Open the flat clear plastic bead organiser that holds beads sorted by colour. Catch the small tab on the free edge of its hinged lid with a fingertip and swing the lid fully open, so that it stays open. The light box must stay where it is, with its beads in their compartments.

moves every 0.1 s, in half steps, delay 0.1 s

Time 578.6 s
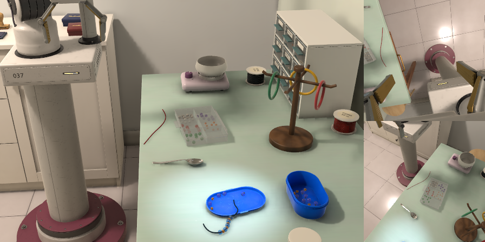C530 R421607557500600500400500494144

hold
R513506491498500499500
R534514476496500501500
R565524460489498501500
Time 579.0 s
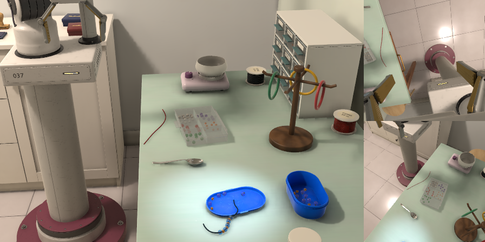C530 R421607557500600500400500494144

R594530448485496500500
R616534444482496499500
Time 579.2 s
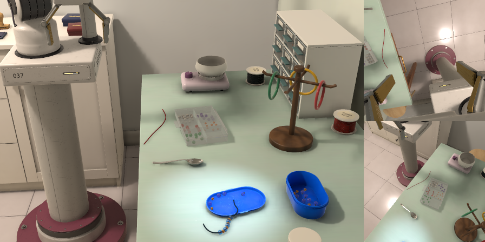C530 R425609555500600498400500494144

R632534444481496495500
R638536452479494492500
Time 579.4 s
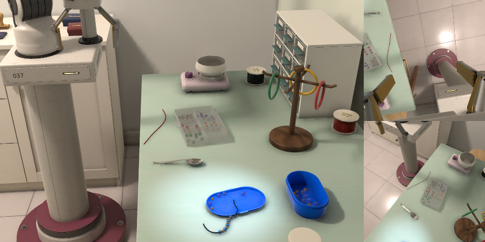C530 R430611552499600495400499494144

R644538460480494490500
R643546472482494491500
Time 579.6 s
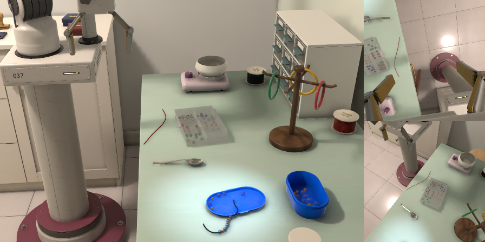C530 R443614546500599489400500492144

R644552483484494489500
R641560493486492490500
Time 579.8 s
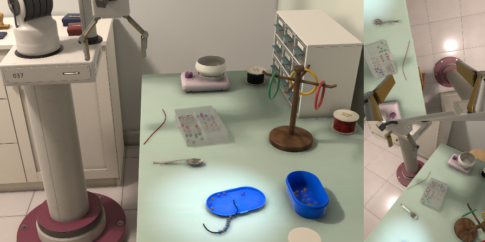C530 R454617544503599484400501491144

R639566502488492490500
R635574509490492491500
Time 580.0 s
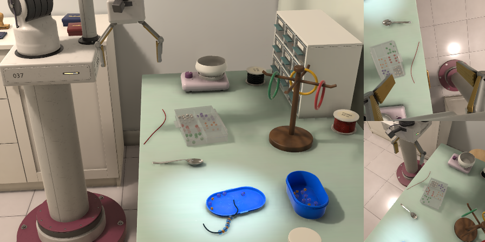C530 R464621543505598481401503489144

R631580516492492491500
R624586525493492490500
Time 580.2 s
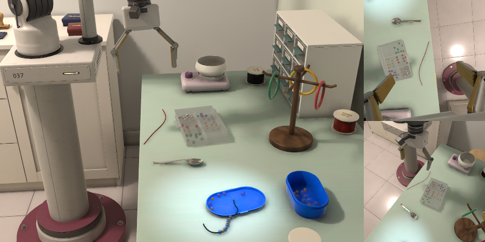C530 R474626543507597478401504487144

R618590530495492490500
R610590536496492491500
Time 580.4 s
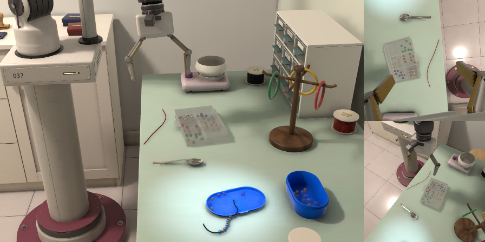C530 R484633544509597477401506485144

R602588537498492493500
R586578535498494493500
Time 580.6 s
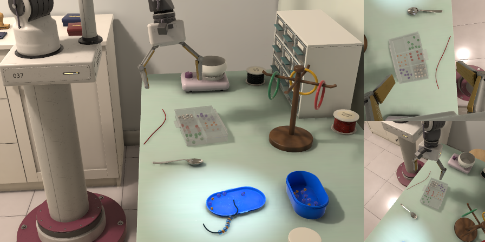C530 R493639547512596476402507483144

R566564529497494495500
R546544521499496496500
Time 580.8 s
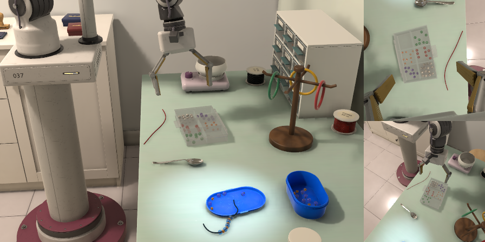C530 R500646550513596475402509481144

R525526513
hold
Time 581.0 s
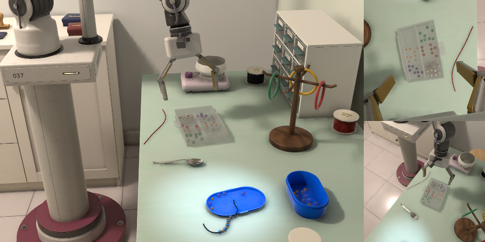C530 R504650552514596475403509480144

hold
hold
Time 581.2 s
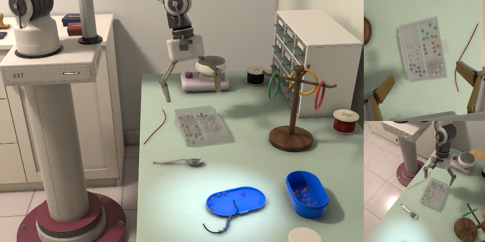C530 R506651552515596475403510479144

hold
R505528491
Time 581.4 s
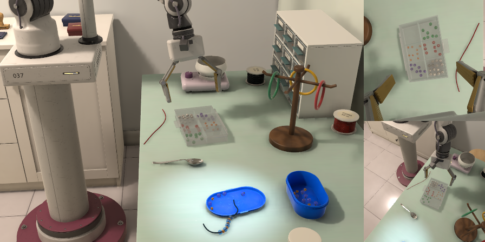C530 R506652553515596475403510479144

R511554484
R514572481
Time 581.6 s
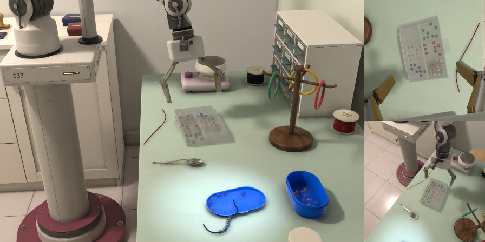C530 R506653552515596475403510479144

R514568481
R510552486499500498500
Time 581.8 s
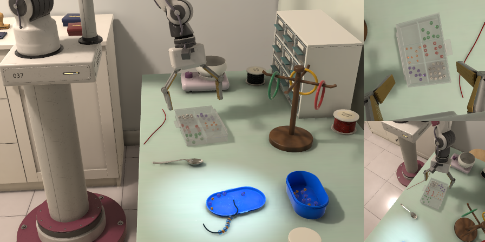C530 R507659551515596475403510479144

R507536490
R504522495
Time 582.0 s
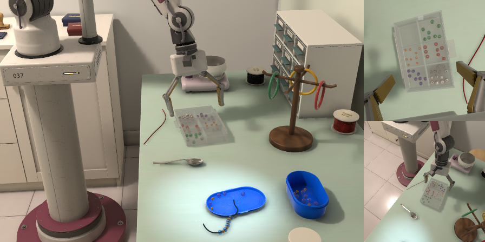C530 R508663549515596475403510479144

hold
hold
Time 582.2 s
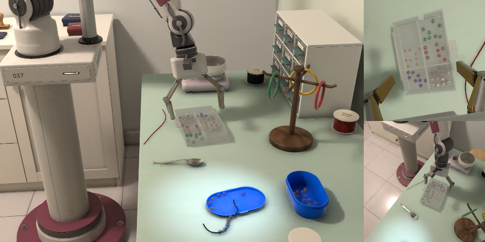C530 R508664549516596475403511479144

R500502500
hold
R500500500500500500464
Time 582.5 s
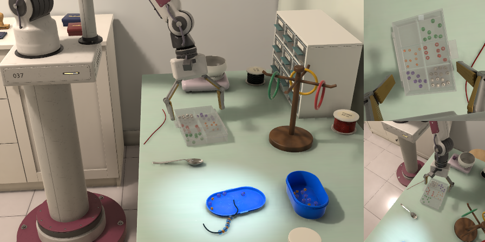C530 R508665549516595475403511479144

R500500500
hold
hold
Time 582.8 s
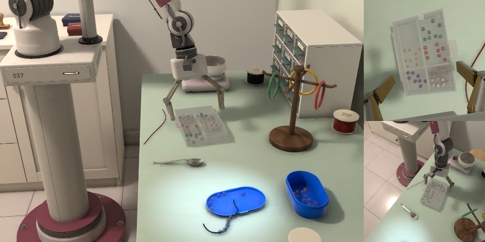C530 R508665549516595475403511479144

hold
hold
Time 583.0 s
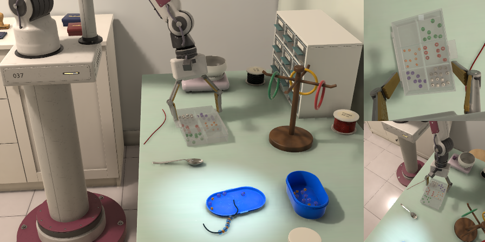C530 R508664549516595475403511479124

hold
hold
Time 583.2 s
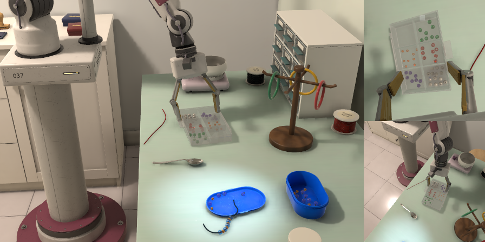C530 R508664549518595475403513479109

R498504501
R495498503
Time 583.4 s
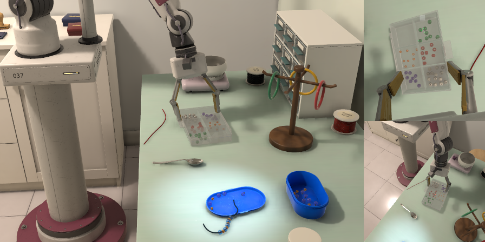C530 R508664549518595475403513479109

R495496505
R495494505499500504535
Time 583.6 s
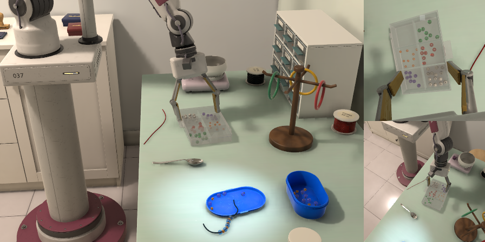C530 R508664549518595475403513479109

hold
hold
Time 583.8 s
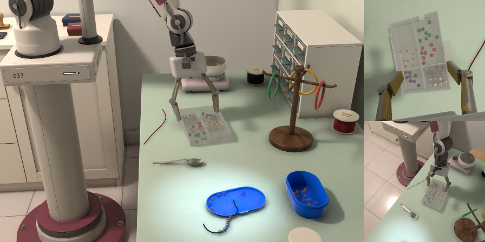C530 R508663549517595475403512479108

hold
R500498500
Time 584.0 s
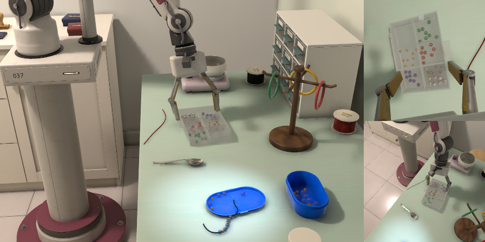C530 R508663549516595475403511479123

hold
R502500501
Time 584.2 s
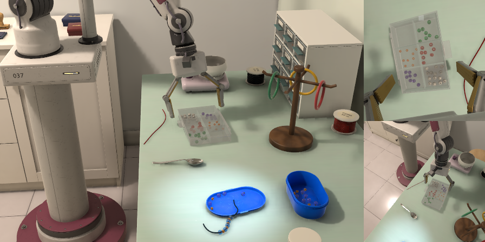C530 R508663549516595475403511479144

R511508499501498502500
R517516499500498506500
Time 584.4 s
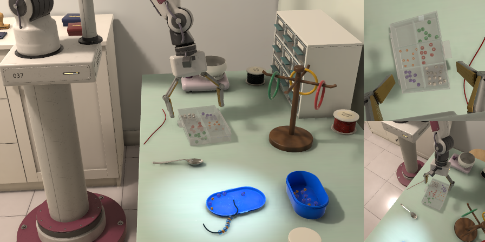C530 R508663549516595475403511479144

R517516499
hold
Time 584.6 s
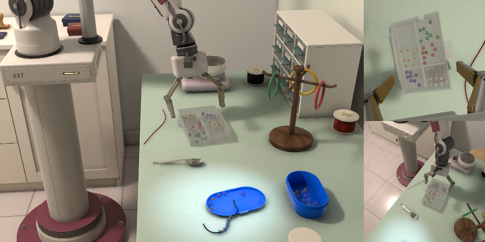C530 R509664549515596475403510479144

hold
R502502501
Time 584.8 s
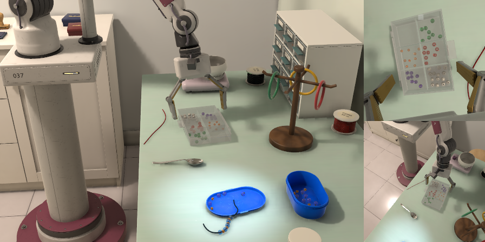C530 R510665549514596475403508478144

hold
hold
R503504497501502498500
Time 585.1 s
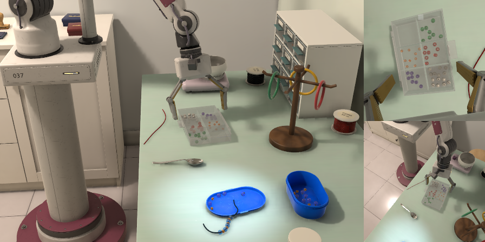C530 R510665549514596475403508478144

R505508495501502496500
hold
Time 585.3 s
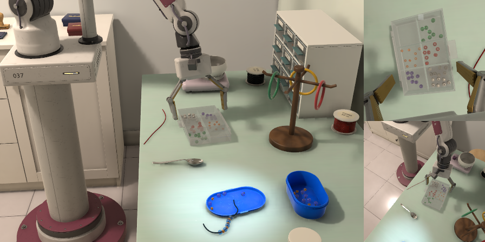C530 R510665549514596475403509479144

hold
R501502498501500498500
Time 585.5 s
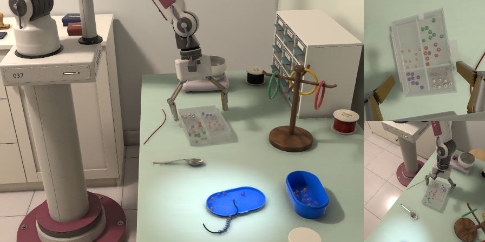C530 R511666549515596475403509479144

hold
R500500500501500498464
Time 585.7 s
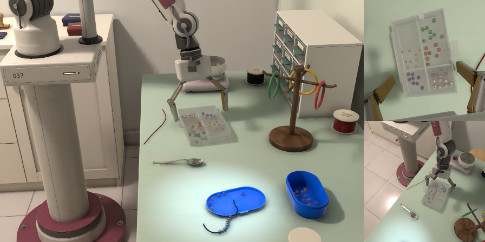C530 R511666549515596475403510479144

hold
hold
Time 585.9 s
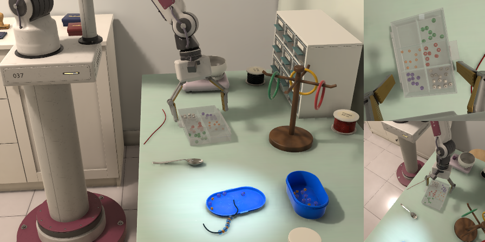C530 R511666549515596475403510479144

hold
hold
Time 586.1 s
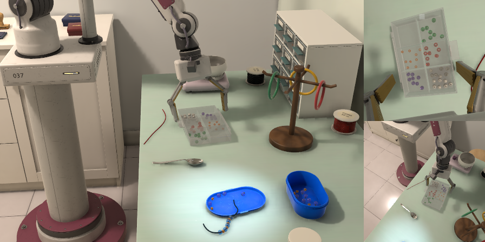C530 R511666549516596475403511479135

hold
hold
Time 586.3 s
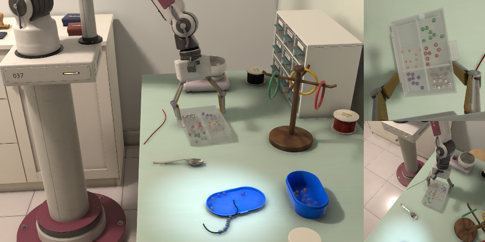C530 R511666549516596475403511479125

hold
hold
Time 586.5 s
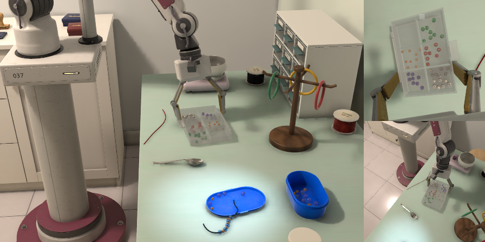C530 R511666549516596475403511479125

hold
R494500498
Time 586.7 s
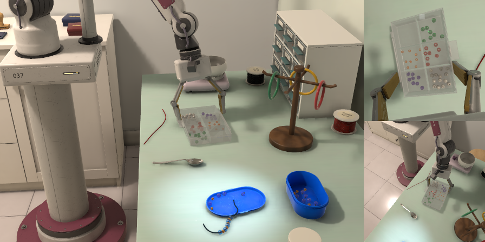C530 R511666549516596475403511479125

R490500497
R485500496
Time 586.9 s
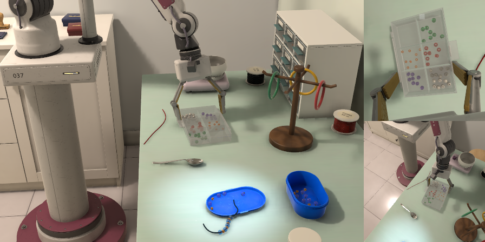C530 R511666549516596475403511479125

R484500498
hold
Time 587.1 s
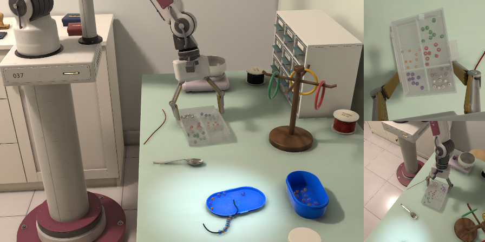C530 R510666548516596475403511479125

hold
hold
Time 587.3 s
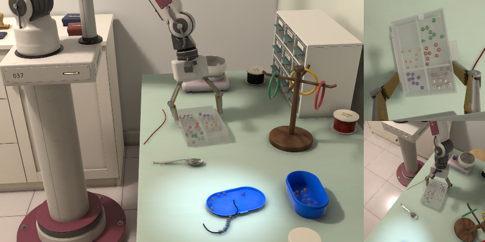C530 R509666548516596475403511479125

hold
R498500499496500501500
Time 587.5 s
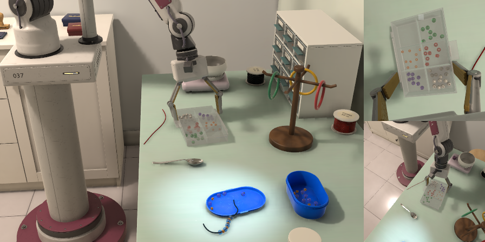C530 R508666548516596475403511479125

R498500499492502500500
R498500499490502499500
